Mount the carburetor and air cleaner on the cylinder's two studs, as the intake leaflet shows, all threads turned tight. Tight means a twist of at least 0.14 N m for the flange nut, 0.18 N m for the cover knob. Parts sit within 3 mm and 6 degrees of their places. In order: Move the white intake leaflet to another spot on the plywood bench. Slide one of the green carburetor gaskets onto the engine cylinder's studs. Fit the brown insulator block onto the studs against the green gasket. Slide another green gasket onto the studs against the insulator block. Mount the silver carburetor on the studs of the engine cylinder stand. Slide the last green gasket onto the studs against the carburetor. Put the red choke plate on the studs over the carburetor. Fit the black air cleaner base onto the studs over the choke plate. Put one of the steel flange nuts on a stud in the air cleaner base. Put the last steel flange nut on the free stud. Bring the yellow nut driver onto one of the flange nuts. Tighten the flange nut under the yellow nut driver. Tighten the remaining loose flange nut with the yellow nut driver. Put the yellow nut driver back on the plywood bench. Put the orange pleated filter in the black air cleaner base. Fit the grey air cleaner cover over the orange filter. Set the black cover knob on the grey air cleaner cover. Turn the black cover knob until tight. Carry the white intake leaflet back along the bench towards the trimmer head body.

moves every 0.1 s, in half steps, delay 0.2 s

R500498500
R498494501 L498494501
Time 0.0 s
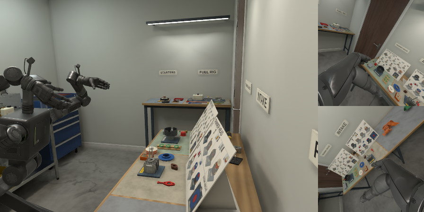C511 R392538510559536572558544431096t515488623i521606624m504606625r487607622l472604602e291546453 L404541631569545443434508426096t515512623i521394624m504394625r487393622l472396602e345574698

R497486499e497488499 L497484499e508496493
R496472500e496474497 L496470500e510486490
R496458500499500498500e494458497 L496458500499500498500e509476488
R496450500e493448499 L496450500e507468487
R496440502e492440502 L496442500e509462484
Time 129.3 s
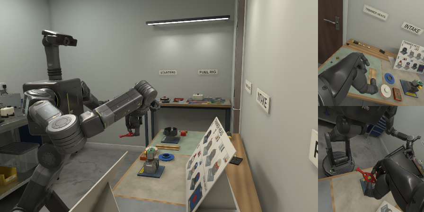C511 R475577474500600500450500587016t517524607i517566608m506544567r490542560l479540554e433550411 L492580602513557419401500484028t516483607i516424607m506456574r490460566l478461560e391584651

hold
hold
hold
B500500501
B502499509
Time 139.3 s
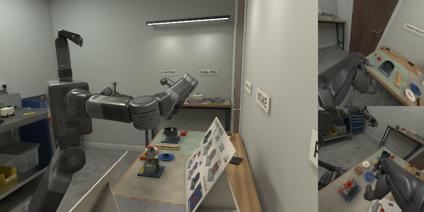C511 R513569511463593494492503600030t516516607i516577608m506544574r491541566l478539559e492542428 L455580642552557437423500436028t516483607i516424607m506456574r490460566l478461560e343585634

R523470504501542511500
R523468504501542511500e488486482
R523468504502542508500
R522468502505542509500
R520472503505542509500
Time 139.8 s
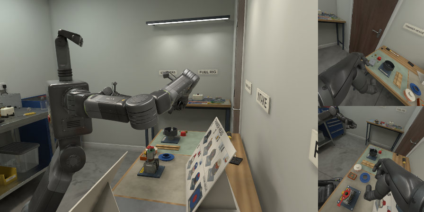C511 R518561512456589510527503596030t516516607i516577608m506544574r491541566l478539559e490539425 L455580642553557437423500436028t516483607i516424607m506456574r490460566l478461560e343584633

R522468502505544509500
R521468505505544509500
R522468502507542508500
R520470503507542508500
R520470503508542507500
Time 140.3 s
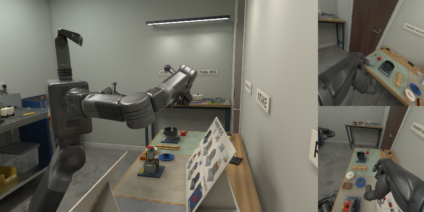C511 R523554514456585529558502581030t516516607i516577608m506544574r491541566l478539559e487538420 L455580642552557437423500436028t516483607i516424607m506456574r490460566l478461560e343585633

R520470503508542507500
R520470503508542507500
R518468504507542505500
R518468504507542505500
R518468504509542504500
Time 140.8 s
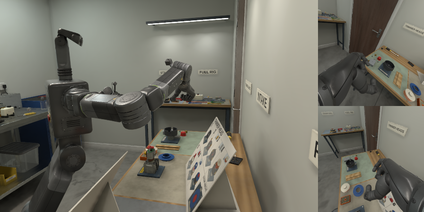C511 R529547515465580548582501557030t516516607i516577608m506544574r491541566l478539559e484537417 L455580642552557437423500436028t516483607i516424607m506456574r490460566l478461560e343585633

R518470504509544504500
R518470504511544503500
R518470504511544503500
R516470505511542503500
R516468505510542501500e503484505
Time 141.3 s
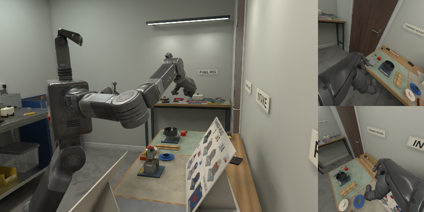C511 R534540517482575564597501525030t516516607i516577608m506544574r491541566l478539559e483536416 L455580642552557437423500436028t516483607i516424607m506456574r490460566l478461560e343584633

R517470506512542500500
R517470506511542499500
R516472507511542499500
R516468507511544499500
R517468506511544499500
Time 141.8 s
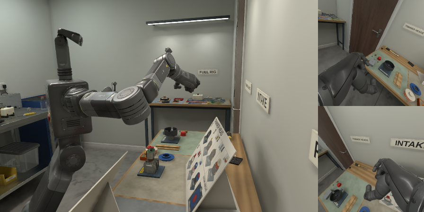C511 R539533518506569572600500492030t516516607i516577608m506544574r491541566l478539559e485533418 L455580642552557437423500436028t516483607i516424607m506456574r490460566l478461560e343584633

R517468506510544497500
R517470506510542497500
R516470509509542495500
R516470509509542495500
R516470509508542493500
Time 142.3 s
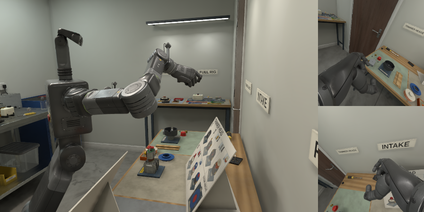C511 R544525520533562571591500458030t516516607i516577608m506544574r491541566l478539559e490529426 L455580642552557437423500436028t516483607i516424607m506456574r490460566l478461560e343584633

R514472508508540493500
R510480506507528496500e516478537
R504490503504514498500
hold
hold
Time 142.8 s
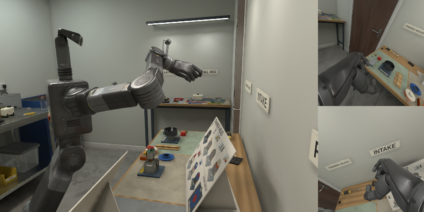C511 R548520522553557563577500436030t516516607i516577608m506544574r491541566l478539559e495524436 L455580643552557437423500436028t516483607i516424607m506456574r490460566l478461560e343584633

hold
hold
Lt500500501i499499502
Lt501504508i498493510
Lt503514515i498482516
Lt500523515i500477513
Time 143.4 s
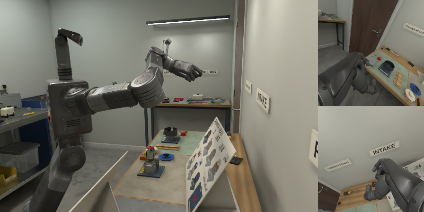C511 R547520521553557563577500436030t516516607i516577608m506544574r491541566l478539559e495524436 L455580642552557437423500436029t516483609i515421611m506456574r490460566l478461560e343584633

Lt497524509i501483507
Lt500516502
Lt499507500i501495500
Lt499503499i500497499
hold
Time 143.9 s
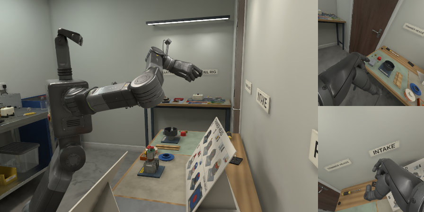C511 R547520521553557563577500436030t516516607i516577608m506544574r491541566l478539559e495524436 L455580642552557437423500436069t517511623i515397625m506456574r490460566l478461560e343584633

hold
hold
B500501498
B500502493
B501504485
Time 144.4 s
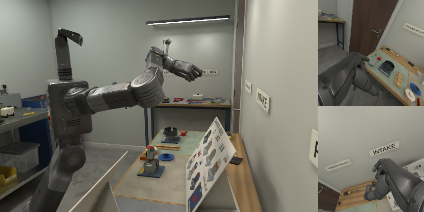C511 R547520521553557563577500436030t516516607i516577608m506544574r491541566l478539559e495524436 L455580642552557437423500436072t515512623i515394624m506456574r490460566l478461560e343584633

B501506476
B501509468
B502512460
B503514453
B503515445
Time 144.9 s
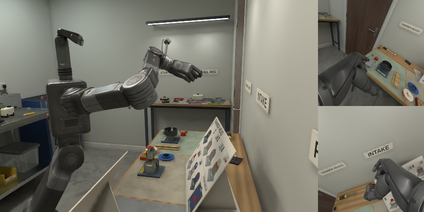C511 R546520510558557558570500429030t516516607i516577608m506544574r491541566l478539559e486524430 L465580639547557433418500443072t515512623i515394624m506456574r490460566l478461560e352584641

B503516439
B504518433
B504521427
B504522423
B505522419
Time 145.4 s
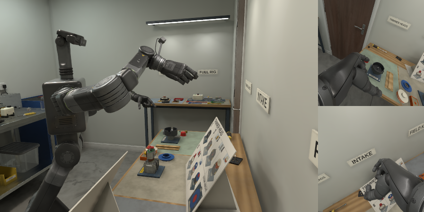C511 R538520485570557544553500415030t516516607i516577608m506544574r491541566l478539559e462524421 L487580629530557424407500463072t515512623i515394624m506456574r490460566l478461560e378584655

B505523416
B505524413
B505525412
B506524412
B506524412
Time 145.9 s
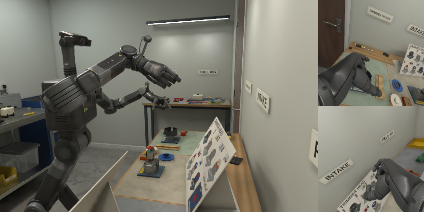C511 R518520456579557521525500403030t516516607i516577608m506544574r491541566l478539559e426524417 L513580608506557418400500492072t515512623i515394624m506456574r490460566l478461560e416584666

B505524413
B505524415
B505523418
B505522421
B504521424
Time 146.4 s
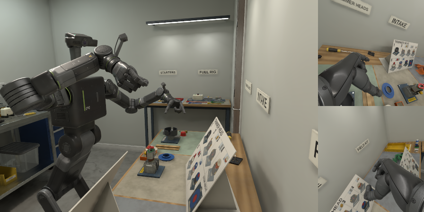C511 R490520434582557496495500400030t516516607i516577608m506544574r491541566l478539559e391524424 L531580580481557420403500523072t515512623i515394624m506456574r490460566l478461560e456584664

B504519429
B504518434
B503517440
B503515447
B502512455
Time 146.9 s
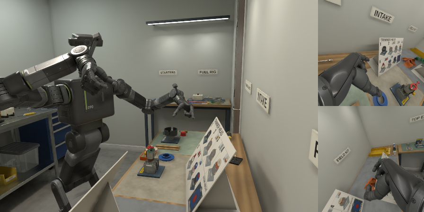C511 R464520422578557476470500404030t516516607i516577608m506544574r491541566l478539559e365524437 L540580554462557427411500546072t515512623i515394624m506456574r490460566l478461560e488584654

B502510462
B501509470
B501507478
B501504487
hold
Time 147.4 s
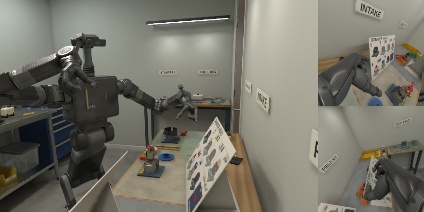C511 R449520419575557466459500409030t516516607i516577608m506544574r491541566l478539559e353524446 L541580540453557433418500557072t515512623i515394624m506456574r490460566l478461560e502584646

hold
hold
hold
hold
hold
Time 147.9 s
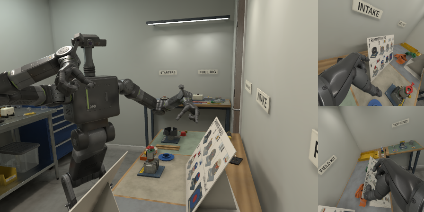C511 R448520418574557465458500409030t516516607i516577608m506544574r491541566l478539559e352524447 L541580539453557433418500558072t515512623i515394624m506456574r490460566l478461560e503584645

hold
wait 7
L530516500500492500500t500488502i500505502
L564536499502484499500t500483502i500511502
L591552500502480499500t500483501i500511501
L598554499502478499500t500488500i500512500
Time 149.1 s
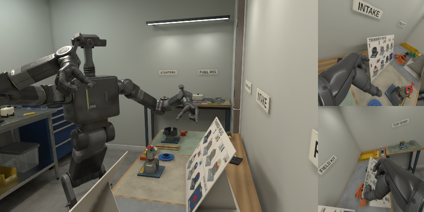C511 R448520419574557465458500409030t516516607i516577608m506544574r491541566l478539559e352524447 L546583539456557431416500554060t515503624i515399625m506456574r490460566l478461560e504585644

L598556499502476499500t500489500i500511500
L596556500504476498500t500487500i500512500
L596554500504476498500t500485500i500512500
L598554499504476498500i500512500
L597554497502476499500t500491500i500512500
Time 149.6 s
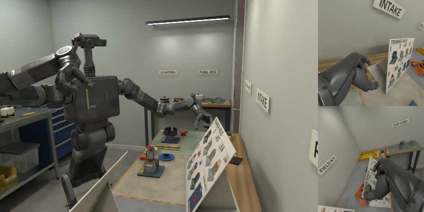C511 R448520418574557465458500409030t516516607i516577608m506544574r491541566l478539559e352524447 L568595538467559426408500540033t515485625i515417625m506456574r490460566l478461560e506588635

L597556497504476498500t500493500i500512500
L598556499504474498500t500499499i500504499
L595554498504474498500t501495499i501506499m500500497r500500497l501499498
L588554495502478499500t500498500i500503500m500500501r500500501l501500500
L576552488501480497500t500497500i500504500m501500500r500499500l501500500
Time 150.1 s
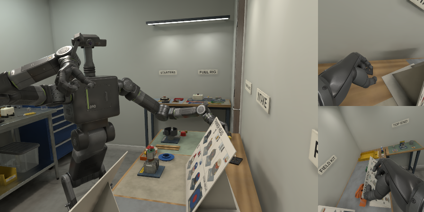C511 R448520418574557465458500409030t516516607i516577608m506544574r491541566l478539559e352524447 L592609537482561423403499522015t515474624i515431625m506456574r490460566l478461560e511589621

L548548480502486499500t500497499i500504499m500500498r500499498l500500498
L522540474t500501500i499500500m500500501r500500501l500500501
L506524481502496499500t500497500i500503500m499500500r500501500l500500499
Lt500502501i499498501m500500502r500500502l500500502
L500498500t500498500i500502500l501500500
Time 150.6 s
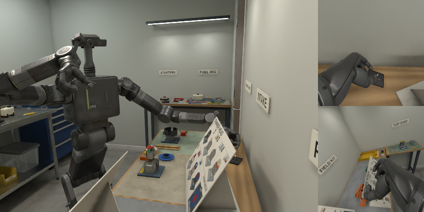C511 R448520418574557465458500409030t516516607i516577608m506544574r491541566l478539559e352524447 L605620533491561422401499511009t515470624i515436625m506457573r490460565l479461559e514588607

Lt500502500i500499500r500500501l500500501
Lm500500501
L498504492
L496514477
L493522467
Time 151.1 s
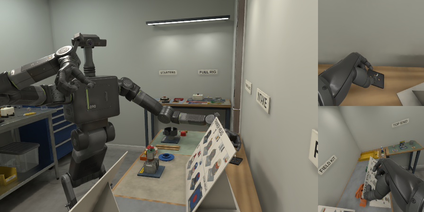C511 R448520418574557465458500409030t516516607i516577608m506544574r491541566l478539559e352524447 L605621532492562422401500511010t515471624i515435625m506457574r490460566l478461560e514588606

L494524469499498498500
L496520480
L496514489
L498506496
hold
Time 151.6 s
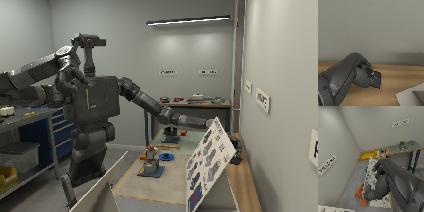C511 R448520418574557465458500409030t516516607i516577608m506544574r491541566l478539559e352524447 L604626526493562422400500510010t515471624i515435625m506457574r490460566l478461560e513589600

hold
L498498501
Lt500496500i500504500
hold
hold
Lt500497500i500504500
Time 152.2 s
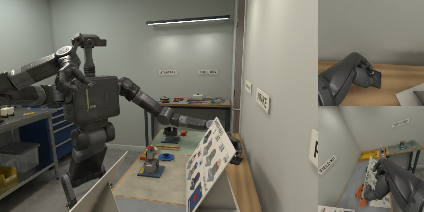C511 R448520418574557465458500409030t516516607i516577608m506544574r491541566l478539559e352524447 L604627526493562422400500510007t515469624i516438625m506457574r490460566l478461560e513589600

Lt500497500i500504500
Li500504500
Lt500497500i501504500
Lt500497500i501504500
Lt500497500i501504500
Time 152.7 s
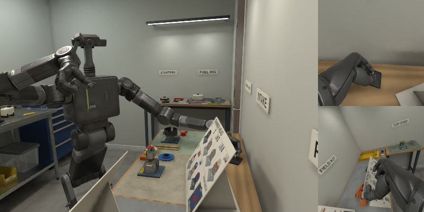C511 R448520418574557465458500409030t516516607i516577608m506544574r491541566l478539559e352524447 L604627526493562422400500510000t515465624i516443625m506457574r490460566l478461560e513589600

Lt500497500i500504500
Lt500496500i500502500
Lt500497499i500504498m500500499r500500499l501500499
Lt500494498i501507497m500500497r500500497l501500497
hold
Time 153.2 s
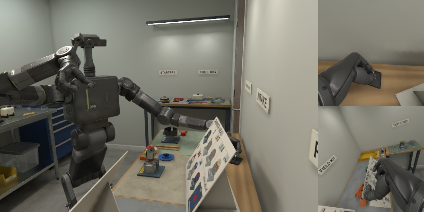C511 R448520418574557465458500409030t516516607i516577608m506544574r491541566l478539559e352524447 L604627526493562422400500510000t515462625i516446626m506457574r490460566l479461560e513589600

Lt500493498i501507498m500500497r500500497
Lt501493498m500500497r500500497l501500497
Lm500500497
Lm500500497r500500497
Lm500500497r500499497l500499498
hold
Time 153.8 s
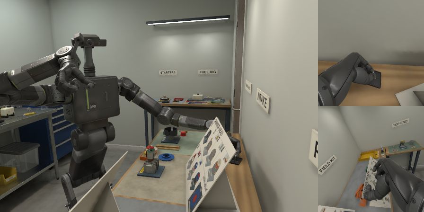C511 R448520418574557465458500409030t516516607i516577608m506544574r491541566l478539559e352524447 L604627526493562422400500510000t515462624i516447625m506457568r490460560l479461555e513589600

Lm500500497
Lm500499498r500499499l500499499
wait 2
L501496502r499499499
Le510486510
L498496501e516482521
Le516478525
Le515480519
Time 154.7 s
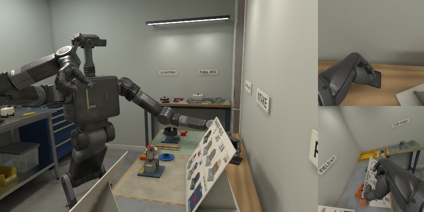C511 R448520418574557465458500409030t516516607i516577608m506544574r491541566l478539559e352524447 L605627526493562422400500510000t515462624i516447625m506456565r490458558l479459552e515587601

Le516478516
Le514480513
Le513480511
Le514480508
hold
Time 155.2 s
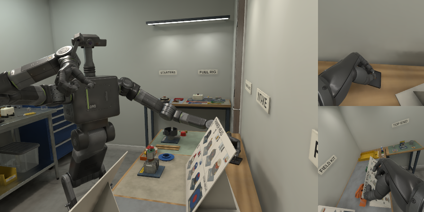C511 R448520418574557465458500409030t516516607i516577608m506544574r491541566l478539559e352524447 L605627526493562422400500510000t515462624i516447625m506456565r490458558l479459552e518582606

hold
hold
hold
L497488499
L494478501498502501500
